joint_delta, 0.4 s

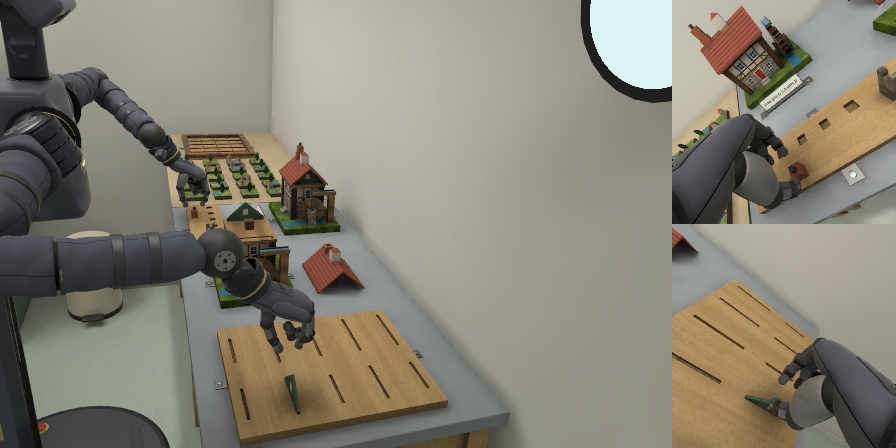R joints 118 108 -123 107 74 -47 10, 424 -546 954, 5 1 -100, 99 -9 5, 9, tips 15 29 124, 15 63 125, 6 44 75, -10 40 66, -21 39 60. L joints 91 76 -118 139 31 -58 77, 403 254 914, 0 -1 -100, -100 10 0, 19, tips 15 -23 125, 15 -70 125, 6 -43 74, -10 -40 66, -22 -39 59. Torso joints 716. Base. Camera 163 -1264 1499, 39 84 -39, 92 -39 6

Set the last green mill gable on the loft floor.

R487497470464464548538499t500500500i500500500m500500500r500500500l500500500 L500500500500500500500499t500500500i500500500m500500500r500500500l500500500 B500500500
